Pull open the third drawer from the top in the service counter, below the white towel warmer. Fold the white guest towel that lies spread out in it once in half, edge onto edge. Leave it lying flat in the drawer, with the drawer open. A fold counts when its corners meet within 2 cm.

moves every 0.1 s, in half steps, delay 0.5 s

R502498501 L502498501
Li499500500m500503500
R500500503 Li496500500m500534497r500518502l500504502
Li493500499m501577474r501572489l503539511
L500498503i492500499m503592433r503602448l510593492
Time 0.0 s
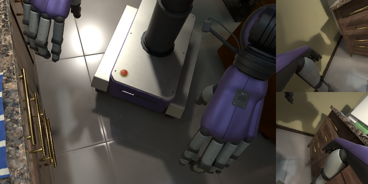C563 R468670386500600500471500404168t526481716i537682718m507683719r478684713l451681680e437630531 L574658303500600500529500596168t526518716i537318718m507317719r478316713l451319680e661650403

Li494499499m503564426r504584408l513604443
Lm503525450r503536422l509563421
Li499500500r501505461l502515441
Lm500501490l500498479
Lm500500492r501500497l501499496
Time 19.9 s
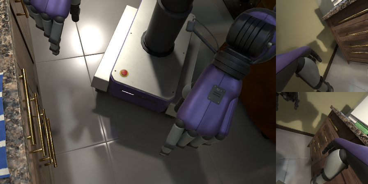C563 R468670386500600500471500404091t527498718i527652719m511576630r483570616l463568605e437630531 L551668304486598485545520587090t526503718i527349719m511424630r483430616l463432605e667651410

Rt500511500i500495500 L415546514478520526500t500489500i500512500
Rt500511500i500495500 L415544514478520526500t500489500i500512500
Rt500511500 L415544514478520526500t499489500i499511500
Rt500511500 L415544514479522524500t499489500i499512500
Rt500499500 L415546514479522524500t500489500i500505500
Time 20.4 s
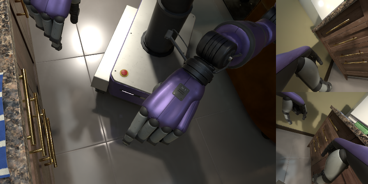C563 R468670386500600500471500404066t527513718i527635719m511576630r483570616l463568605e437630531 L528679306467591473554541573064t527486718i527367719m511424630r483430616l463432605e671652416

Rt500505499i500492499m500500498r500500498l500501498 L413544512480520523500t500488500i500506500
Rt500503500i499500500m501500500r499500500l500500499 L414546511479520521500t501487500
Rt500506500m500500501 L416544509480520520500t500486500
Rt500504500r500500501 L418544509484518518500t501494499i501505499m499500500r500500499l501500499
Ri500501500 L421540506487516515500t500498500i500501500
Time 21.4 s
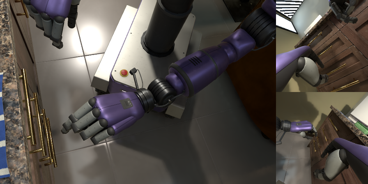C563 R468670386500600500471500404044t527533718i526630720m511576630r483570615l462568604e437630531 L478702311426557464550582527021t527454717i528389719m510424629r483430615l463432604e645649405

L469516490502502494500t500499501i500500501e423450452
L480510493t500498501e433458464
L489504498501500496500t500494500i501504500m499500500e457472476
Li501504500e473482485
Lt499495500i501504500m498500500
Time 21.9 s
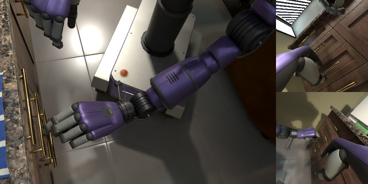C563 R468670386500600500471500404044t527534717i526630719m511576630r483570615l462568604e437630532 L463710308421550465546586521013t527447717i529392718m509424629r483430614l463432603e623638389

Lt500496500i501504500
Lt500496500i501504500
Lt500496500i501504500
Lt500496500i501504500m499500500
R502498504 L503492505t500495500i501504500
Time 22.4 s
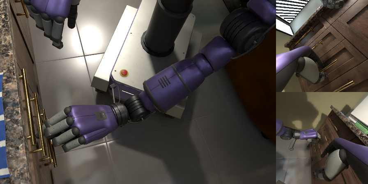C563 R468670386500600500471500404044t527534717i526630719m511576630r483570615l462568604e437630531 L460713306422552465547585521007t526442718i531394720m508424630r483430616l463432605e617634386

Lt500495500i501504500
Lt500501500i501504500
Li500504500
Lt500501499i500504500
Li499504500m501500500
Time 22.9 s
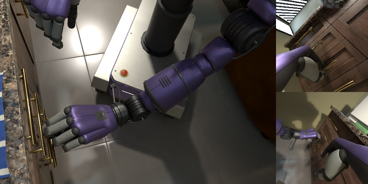C563 R468670386500600500471500404044t527534717i526630719m511576630r483570615l462568604e437630531 L460712307422552465548585521000t526436718i533400720m506424630r483430616l463432605e618635386

L503496503t501489497i499508497m502500498r500499498l500499498
L506496502t502478493i501517492m502500494r500500495l501499496
L515496505t503469489i503526487m502501494r500500495l501499495
L529496509499502502500t503471490m502500494r500500495l501499496
L544494516499504504500i499526489m501500495r500499495l501499496e533504480
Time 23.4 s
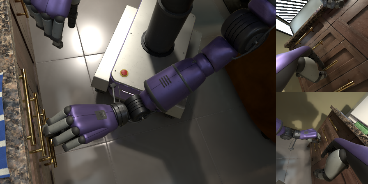C563 R468670387500600500471500404044t527534717i526630719m511576630r483570615l462568604e437630532 L460712307422552465548585521000t526438718i533406720m506424630r483430616l463432605e618635386

L559496527498506506500i493525489m501500495r500499495l501499496e557508473
L575496533496508507500m501500495r500499495l501499496e571508469
L588496533498510509500m501500495r500499495l500499496
L595496531497512510500i498527488m501500495r499499495l500499496
L597498531497512510500m501499495r499499495l500499496
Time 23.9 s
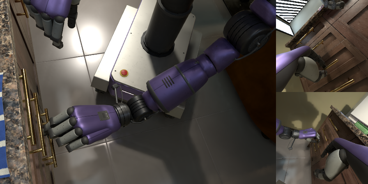C563 R468670387500600500471500404044t527534717i526630719m511576630r483570615l462568604e437630532 L465713307422552466547585521000t530433717i542408719m510424621r483429609l463430598e625638386

L599498529498512511500
L601498526497512513500t507474491i505526490m500498497r500498498l500499497
L601498526497512513500
L598498526498512511500t506474491i505527489r499497499l500499499
L597498528498512511500
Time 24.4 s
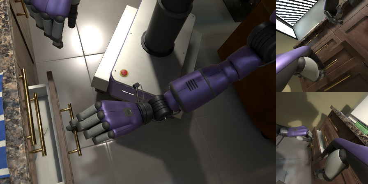C563 R468670387500600500471500404044t527534717i526630719m511576630r483570615l462568604e437630532 L487713316418548470545588517000t524433717i529407719m511424613r483428601l462428591e653643385

L597498528498512511500
L599498529497512510500
L599498529497510510500
L599498529499510510500
L599498529498512511500
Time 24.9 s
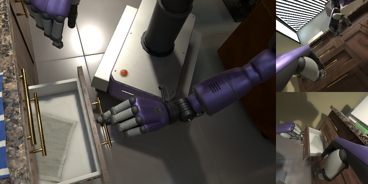C563 R468670387500600500471500404044t527534717i526630719m511576630r483570615l462568604e437630532 L514713324412541476539591512000t525432717i531406720m511422610r482426598l461427589e676643385

L599498529498512511500
L594498528498512511500
L590498527498512509500
L579498525498510509500t503475491i503528488r500499499
L566498522499508507500
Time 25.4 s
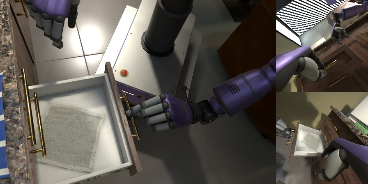C563 R468670387500600500471500404044t527534717i526630719m511576630r483570615l462568604e437630532 L540713332408534482534594507000t525432717i530406720m511422610r482425598l461427589e694641387

L549498516499508507500
L533498510
L519496506
hold
hold
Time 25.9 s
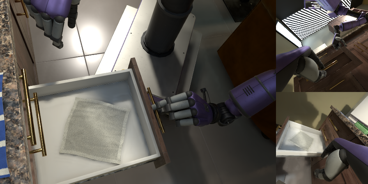C563 R468670387500600500471500404044t527534717i526630719m511576630r483570615l462568604e437630532 L562713340405528487528596504000t525432717i529407719m511422610r482425598l461427589e705638389

L500496500
L500496500499502502500t502475491
hold
hold
R503500500500502500500 Lt501486496i503516494
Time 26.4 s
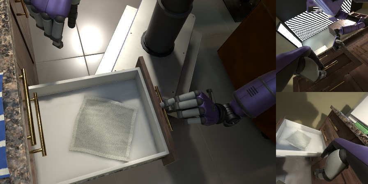C563 R468670387500600500471500404044t527534717i526630719m511576630r483570615l462568604e437630532 L567713341404526489526596503000t525432716i529407719m511422610r482425598l461427589e706637389

R507500495500506500500 Lt500499500i500502500
R513502490500508500500 Lt500501500i500499500l500500501
R517504486498512499500 Lt500502500i499497500l500500501
R523504480497516500500 Lt500502499i499496499l501500500
R529504475497520500500 L503498503t501506500i499490500m500501503r500501503l501501502
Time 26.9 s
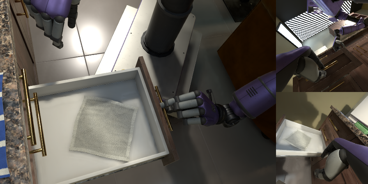C563 R468670386500600500470500405044t527534717i526630719m511576630r483570615l462568604e438630531 L567713341404526490526597503000t524432717i529407719m511422610r482425598l461427589e706638389

R532506472498522499500 L515496507t501515500i498484500m500504507r500505506l501503506
R532506472500522500500 L532492512m500502513r500503511l502504509
R533506470500522500500 L552480516500504500500t501506500m499499508r500501506l501501504
R533506470498522499500 L562464519500510500500m499500505r500500503l502503505e547470482
R533506470498522499500 L543434511500520503500m499500504r500500504l501502505e543458456
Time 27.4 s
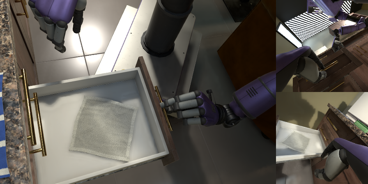C563 R474672380501600498455499411044t527534717i526630719m511576630r483570615l462568604e451639525 L568712341404526490526597503002t525439717i528399719m512422612r482426600l461427591e706637388

R533506470497522500500 L515404497500530503500i501500500m499500504r500499505
R533506470498520499500e556520435 L498392490500538503500m499500504r500500504l500500503
R533506470498520499500e531514429 L496390489500540503500m499500504r500500503l501499502
R533506470498522499500e515512424 L490392487500538500500i500501500m499499504r500501503l501499502
R532508472498522499500e528512427 L479398479500536494500t500506500i500494500m499499503
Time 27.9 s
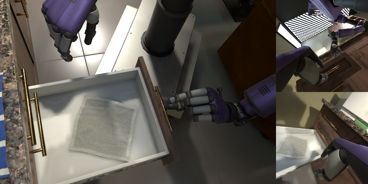C563 R482674373502600497438499422044t527534717i526630719m511576630r483570615l462568604e471648512 L579704344404527496527596501016t526449717i527388719m511425623r483429609l463432600e720630386

R532506472500520497500e549510434 L459420468497528485500t500515500i500486500m499499502
R532506472500520497500e557508436 L439446458494520476500t500517501i500484500m499500501
R533504470498522499500e559506437 L428474452491510471500i500489500m499500500
R533504470498522499500 L425494449488500468500t500505500m499500500
R533504470498520499500 L425504449486496467500
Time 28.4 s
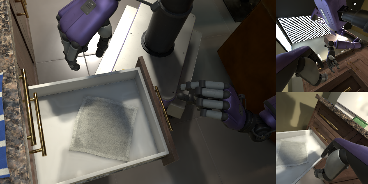C563 R491676364501600494422497438044t527534717i526630719m511576630r483570615l462568604e482652498 L576676343408530527529595492019t526450717i528386719m510424629r483429615l463432604e727613366

R532506472498520499500e533498434 L422506449486494467500
R532506472498522499500e508496426 L419504449486494467500
R532506472500522497500e501494422 L421504451485494466500
R532508472500520497500e500492423 L424502451485494466500
R529512472500518497500e499492428 L425504452485494466500m501500500
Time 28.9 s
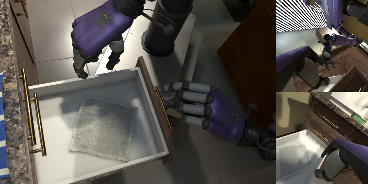C563 R501678355502600493409498458044t527534717i526630719m511576630r483570615l462568604e499654486 L556673329426559531556581481043t526466718i529370719m508424630r483429615l463431604e719600347

R526522475498518496500e499492436 L424506453483494467500
R523530480500518494500e498492443 L424506453483494467500e393446443
R517540486501516496500e494492455 L423508455483494467500i499501500e380446450
R513546488500512497500e489494464 L421512454483496467500
R507552492500508497500e481496473 L424522456483498467500i499500500
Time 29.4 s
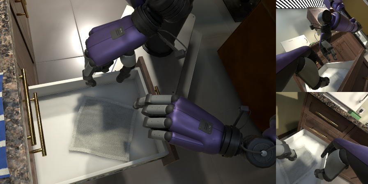C563 R508680347500600491403498477044t527534717i526630719m511576630r483570615l462568604e501652469 L538677317446581523577559476044t526466717i529370719m509424630r483429615l463431604e701584328

R501550498498506496500e473496479 L429536460483498467500i499500500e343460484
R499550502498504496500e479498487 L438550468483500470500e353498506
R500548503498504496500e482498490 L447562476485500474500i498501500m501500501
R500544503e489498488 L457570482487500478500
R499538502500502497500e498498490 L466570487489502482500i499501500
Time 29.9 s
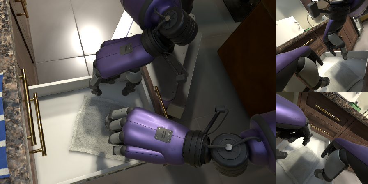C563 R513692343499599490400498492044t527534717i526630719m511576630r483570615l462568604e499651460 L519684304473595514591530473043t526467717i528370719m509424629r483429615l463431604e668565314

R499528502 L478556495490502487500
R502518501501502498500 L489540501491500492500
R500508503500502500500 L494518500
hold
hold
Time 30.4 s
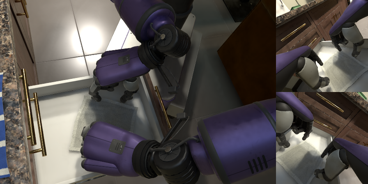C563 R513705343500599489400500497044t527534717i526630719m511576630r483570615l462568604e495651460 L508702296498600509595505468043t526467717i526369719m510424630r483429615l463431604e632567318

R502498501 L500496503497500500500
hold
hold
hold
hold
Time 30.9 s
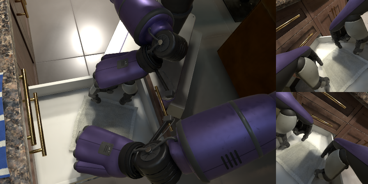C563 R513708343500599489400500498044t527534717i526630719m511576630r483570615l462568604e496651461 L506708296502600506595500468044t526467717i526369719m510424630r483429615l463431604e627570321

R500496500
hold
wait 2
R502504501 L500502503
R502510501 L502508501
R500518503 L502514504
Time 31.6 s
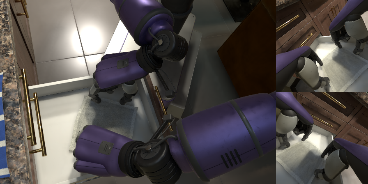C563 R513708342500599489400500498044t527534717i526630719m511576630r483570615l462568604e496651461 L506708296502600505595500468044t526467717i526369719m510424630r483429615l463431604e626569321

R499522502 L502518504
R500524503500498500500 L502520504
R500522503 L500520503
R500516503 L503516503
R499512502 L502512504
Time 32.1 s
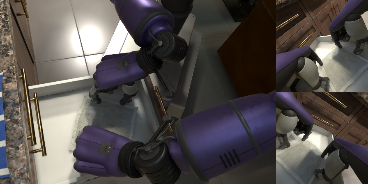C563 R513710342500599489400500498044t527534717i526630719m511576630r483570615l462568604e496651461 L506710296502600505595500468044t526467717i526369719m510424630r483429615l463431604e626571322

R499506502 L502502501497498500500
hold
L502500501
hold
Rt499500500
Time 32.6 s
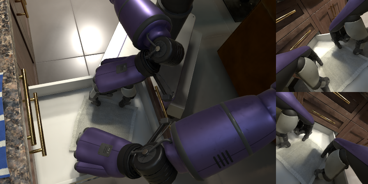C563 R513716342500599490400500497044t527533717i526630719m511576630r483570615l462568604e497651462 L506716296502600506595500468043t526467717i527370719m510424630r483429615l463431604e624576325

R500504503 L502498501
R500502503t500506500i500496500 Lt500493500i499504500
Rt500507500i500495500 Li499505500
Rt500507500 Lt500493500i500505500
Rt500507500i500495500 L503498500t500494500i500506500
Rt500506500i500495500 Lt500494500i500506500
Rt500506500i500495500 Lt500494500i500506500
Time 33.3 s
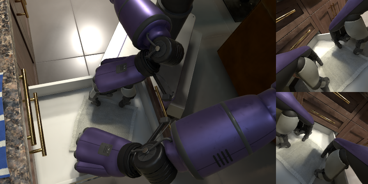C563 R513715342500599489400500497043t527534717i526630719m511576630r483570615l462568604e497651462 L506716296502600505595500469042t526466717i526370719m510424630r483429615l463431604e624576324

Rt499506500i499494500 Lt500494500i500506500
Rt499506500i499494500 Lt500495500i499506499
Rt500505500i500494500 Lt500495500i499507499
Rt500505500i500493500 Lt500496500
Rt500504500i500493499 Lt500496500i500505500
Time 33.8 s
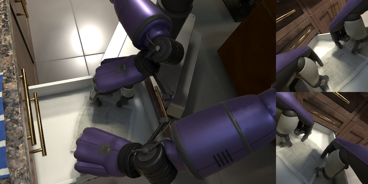C563 R513715342500599489400500497030t527544718i527625720m511576630r483570615l462568604e497651462 L506716296502600505595500469029t526456718i527376720m511424630r483429615l463431604e624576324

Rt500504500i500492499 L502498501t500496500i500504500
Rt500504500i500493500 Lt500496500i500505500
Rt500505500 Lt500496500i499505500
Rt500505500i500494500 Lt500496500i500505500
Rt500505499i500492499 Lt500496500i500506500
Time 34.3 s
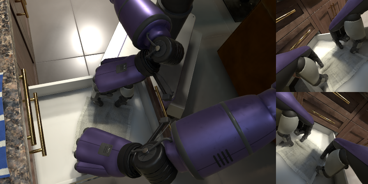C563 R513715342500599489400500497020t526551718i527618720m511576630r483570615l462568604e497651462 L506716296502600505595500469020t526449718i526382719m511424630r483429615l463431604e624576324

Rt499505499i500492499 Lt500496500i500507500
Rt499505500i500493500 Lt500495500i500507500
Ri500495500 Lt500495500i500507500
Rt500503500i500494500 Lt500495500i500507500
Rt500505500i501493500 Lt500495500i501507500
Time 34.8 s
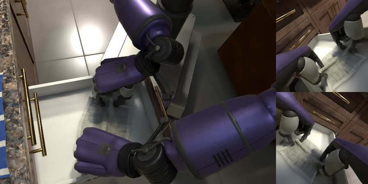C563 R513715342500599489400500497010t527556718i527609720m511576630r483570615l462568604e497651462 L506716296502600505595500469012t526444718i527388720m511424630r483429615l463431604e624576324

Rt500505500i501494500 Lt500495499i501508499
Rt500505500i501493500 Lt500495499i501508499
Rt500506500i501493500 Lt500495500i501507500
Rt500506500i501492499 Li501506500
Rt500503499i500495499 Lt500495500i501508499
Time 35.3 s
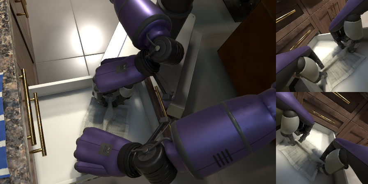C563 R513715342501599489400500497000t526562718i528600720m511576630r483570615l462568604e497651462 L506715296502600505595500469000t526437718i528398720m511424630r483429615l463431604e624576324

Rt501514495i502484495m500500497r500500498l501501498 Lt500492497i501510497m500500499
Rt502526491i504473490m500499494r500500495l501501495 Lt501480494i503521493m501500495r500500496l500500496
Rt503534488i506465486r500500495 Lt503469489i505531488m501501494r500500495l501500495
Rm500500494r500500495l501501496 Lt503466488i506534487m500501494r500500495l501499495
Rm500500494r500501495l501501496 Lm500500494r500500495l501499496
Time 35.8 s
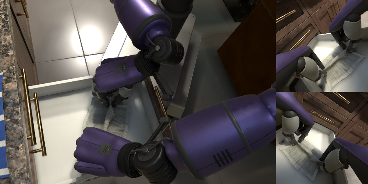C563 R513715342501599489400500497000t527565719i529595721m511576630r483570615l462568604e497651462 L506715296502600505595500469000t526435719i529405721m510424630r483429615l463431604e624576324

Rm501500494r500501495l501501496 Lm500500494r500499495l501499496
R500502500m501500495r500501495l501501496 L503498500m500500495r500499495l501499496
R500494500m500500495r499501495l500501496e494496482 L503490500m500500495r499499495l500499496
R500484500m500500495r499501495l500501496 L503478500m500500495r499499495l500499496
R499470502m500501495r499501496l500501496 L502464501m500499495r499499495l500499496
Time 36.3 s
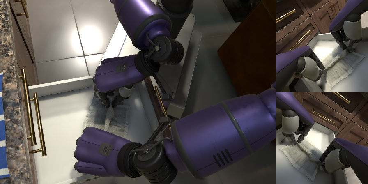C563 R513715343501599489400500497000t528566719i531592721m511576621r483570608l463570597e497651463 L506715296502600505595500469000t526435719i529408720m511425622r483429609l463431598e624575324

R500460503r500502497l500501497 L500458503m500499496r500498496l500499497
R502462501m500502498l500501498 L500462503m500498497l500498498
R500474500m500502498r500503499l500501499 L502472501m500498498r500497498
R500488500r499503499 L502484501m500498498l500499499
Lr499498499
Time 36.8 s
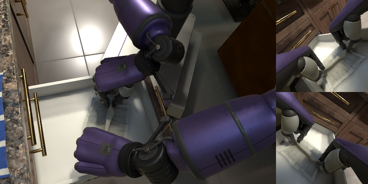C563 R513712343501599489400500497000t529566719i531593721m511576612r483571600l462572591e496651462 L506712296502600505595500469000t526435719i529408720m511424613r483428601l462429592e626572322

Rr499501499 L500498503
hold
hold
R496492502500498503500 L499492502500498503500
R487486500500494506500 L496484499500496506500
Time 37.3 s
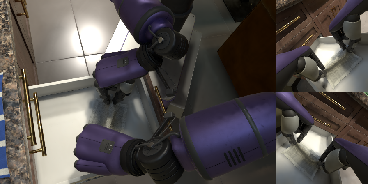C563 R513706343501599490400500497000t529566719i531592721m511579609r482575598l461573589e496651461 L506706296502600505595500469000t526435719i529408720m511421609r482425598l461427589e628567320

R477478496499490510500 L493476496499492510500
R469470497500488513500e461496477 L488468495500488513500
R463464494500486516500e454494477 L488466495500486516500
R460464495501486517500e453492478 L487462494500484518500
R460464495501486517500 L487462494502484520500
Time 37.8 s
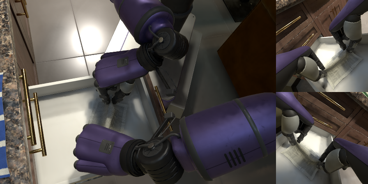C563 R511705342499599490400498495000t529566719i531593721m511579609r482575598l461573589e495651460 L506705296500600505595502470000t526435719i529408720m511421609r482425598l461426589e629567319

R458466493498484517500 L485464495502484520500
R457474495498484517500 L485470495500486518500
R457478495498484517500 L484476497499486520500
R460484495497484519500 L486484498499484520500
R460490495496486517500 L487492500499484520500
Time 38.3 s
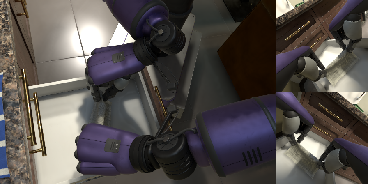C563 R500696341485598489403483482000t529566719i531593721m511579609r482575598l461573589e482650458 L501696294485599504597516484000t526435719i529408720m511421609r482425598l461426589e641565316

R459494496496486517500e462494510 L484492500497486519500
R457496495496484517500e476500525 L483494501497486519500
R461498496496486517500e489504535 L484496500497484519500
R466498497495488515500e494504534 L487496500496486517500i506533487
R473496498495490512500e492500522 L489494501495490515500
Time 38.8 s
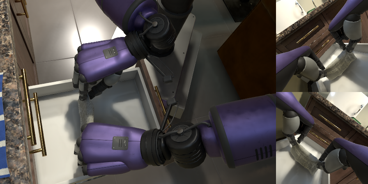C563 R488690338471594484411467468000t529566719i531593721m511579609r482575598l461573589e468648459 L496690292468595499595532498000t526435719i529408720m511421609r482425598l461426589e652571316

R484498500493494508500e488498508 L494498500498494509500
R500504503496496505500 L505502504
R515510507 L513506506
R528518513 L525514511
R537524516 L535522517
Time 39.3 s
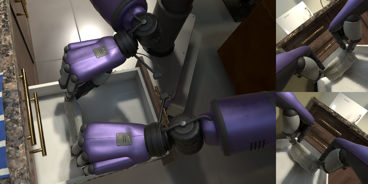C563 R476689336460589477422454457000t529566719i531593721m511579609r482575598l461573589e463648468 L491689291455589491588546509000t526434719i529408720m511421609r482425598l461426589e660585322

R542530515500502500500 L542526515
R547528516 L545528515
R545528518 L544528516500500500500
R539526515500498497500e525504492 L539526515
R529520512e515502492 L529518509
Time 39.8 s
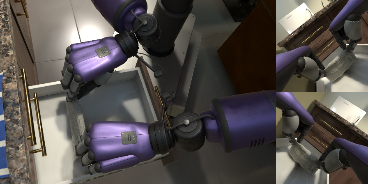C563 R482694338459588476423452457000t529566719i531593721m511579609r482575598l461573589e465649470 L498694293454588490588547510000t526434719i529408720m511421609r482425598l461426589e666590325

R519512508e512502489 L519512506
R510504503 L509504505
R503500503
hold
hold
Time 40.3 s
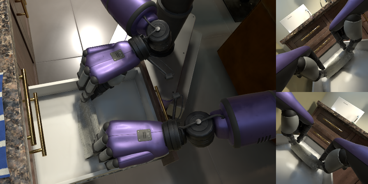C563 R492701341459588476423453458000t529566719i531593721m511579609r482575598l461573589e473651471 L507700296454588490588547510000t526434719i529408720m511421609r482425598l461426589e676598330

hold
hold
R507504504 L507500504500500497500
R516510506501500498500 L515508507
R528516511 L526514509500500497500
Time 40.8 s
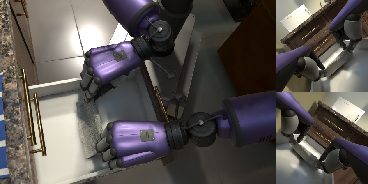C563 R494702342460588476423453457000t529566719i531593721m511579609r482575598l461573589e474651471 L509701297454588490588547510000t526434719i529408720m511421609r482425598l461426589e677599331

R535520514500500497500 L536524513
R539524515500500497500 L539522513501500498500
R539528515501500496500 L539526515503500497500
R541526514 L538524514501500496500
R538524514503500497500e525500490 L537526516501502496500
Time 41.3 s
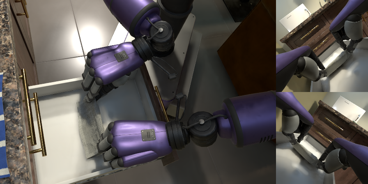C563 R497704343461589476422455457000t529566719i531593721m511579609r482575598l461573589e476652472 L512704298456589491589545510000t526434719i529408720m511421609r482425598l461426589e679597330

R529518512 L529518512501500496500
R518512507503498497500i503467486 L520512507i506532487
R509506505501498496500t500522491i501478491m500499505r500499503l501499503 L507504504t503477491i504521492m500501503r500501503l501501503
Rt498503497i497504499m500499510r500499507l502496508 Lt502497497i500497499m500503511r500501507l502504509
Rt498489499i497511498m499498517r501494512l501496510 Lt501511499i499485499m500502513r501506512l501503509
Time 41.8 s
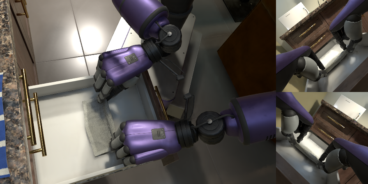C563 R509712347463590477421457457000t529566719i531593721m511579609r482575598l461573589e485653473 L524712302458591492590542510000t526434719i529408720m511421609r482425598l461426589e686600333

Rt499487500i498511498m499499514r500497512 Lt500513500i497483499r500503513l501502505
Rt499485501i497517499 Lt500514501i497483499m500500504l501500503
Rt500493501i499510501m500500503r500500504l501500503 Lt500505501i499494500m500500504r500500504l501500503
Ri499505501r500500503l501500503 Li500499500m500500504r500500502
Rl501500503 Li500502500m499500504l500500503
